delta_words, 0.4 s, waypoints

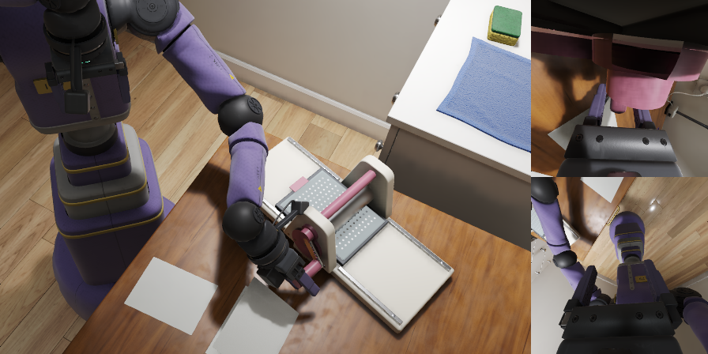R -190 548 504, 0 100 0, -96 0 -29, 68. L 124 887 400, 62 74 -26, 53 -65 -55, 36. Camera 932, 5 82 58, 100 -6 0

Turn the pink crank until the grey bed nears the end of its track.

R right 0 tipaway 0 L right 1 down 1 tipaway 0 close 3
